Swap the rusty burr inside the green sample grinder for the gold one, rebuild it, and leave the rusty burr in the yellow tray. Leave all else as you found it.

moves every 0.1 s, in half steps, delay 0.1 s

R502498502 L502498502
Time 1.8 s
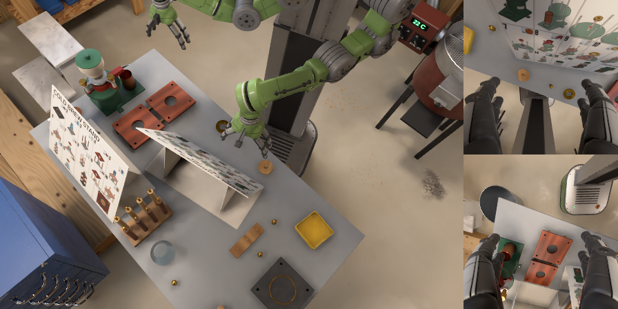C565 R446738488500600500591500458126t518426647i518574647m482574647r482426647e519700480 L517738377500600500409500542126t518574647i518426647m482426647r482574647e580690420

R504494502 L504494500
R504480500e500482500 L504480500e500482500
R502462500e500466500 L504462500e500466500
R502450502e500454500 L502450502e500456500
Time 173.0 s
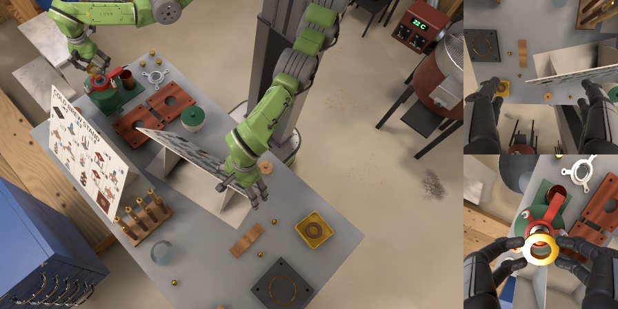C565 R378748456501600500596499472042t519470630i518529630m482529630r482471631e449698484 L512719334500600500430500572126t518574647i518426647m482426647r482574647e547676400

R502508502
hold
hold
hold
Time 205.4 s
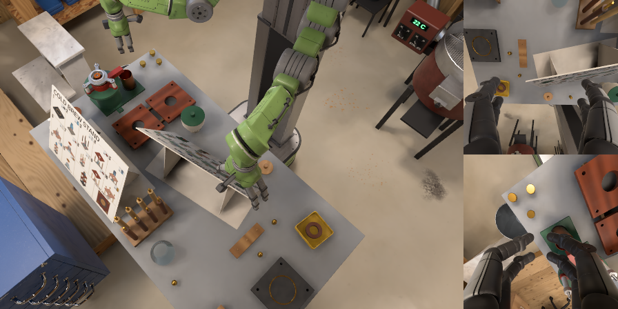C565 R404759496500600499512499401013t518485645i518514645m482514644r482485645e480712502 L512719334500600500430500572126t518574647i518426647m482426647r482574647e547677399

R550566578502568500500t500496501i500505502m500505502r500496502
R549566575502566500500t500497501
R547562571500564500500
R538556558500554500500
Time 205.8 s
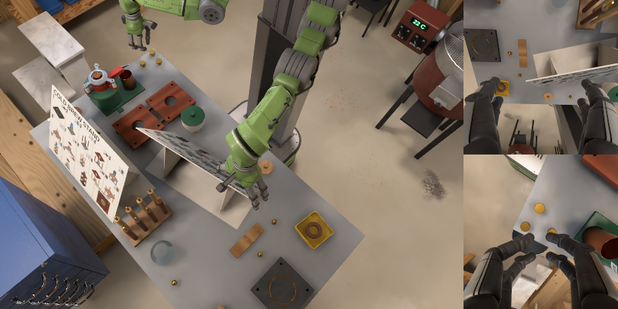C565 R415774512500600499464499407020t518482646i518518646m482518646r482482646e491715503 L512719334500600500430500572126t518574647i518426647m482426647r482574647e547677399

R526550537502536500500
R512538519502516500500
R505528509502506500500
R502516502
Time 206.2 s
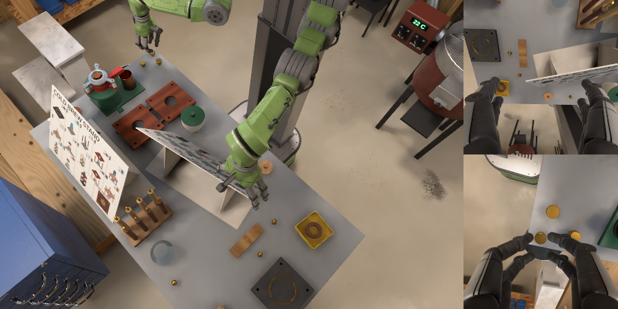C565 R418782518500600500448500415021t518481646i518519647m482519646r482481647e493716503 L512719334500600500430500572126t518574647i518426647m482426647r482574647e547677399

hold
hold
hold
hold
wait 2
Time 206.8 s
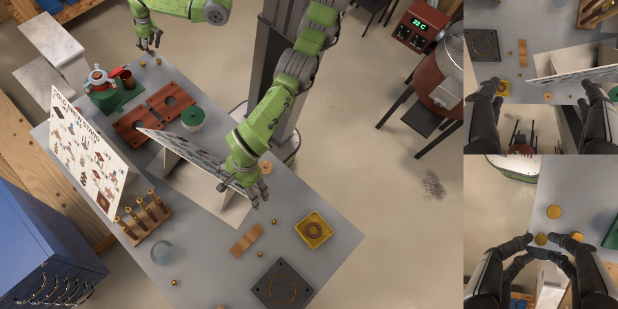C565 R418783518500600500448500415021t518481646i518519647m482519646r482481647e493716503 L512719334500600500430500572126t518574647i518426647m482426647r482574647e547677399

hold
R502514500
R502528500
R502532502
R500528502
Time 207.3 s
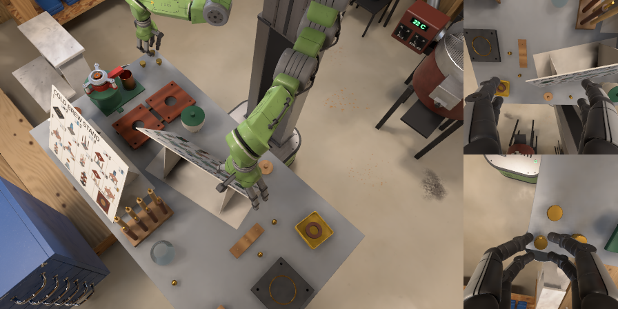C565 R418788518501600500448501415021t518481646i518519647m482519646r482481647e493717503 L512719334500600500430500572126t518574647i518426647m482426647r482574647e547677399

R500522500
R502514500
R502506500
R502502502
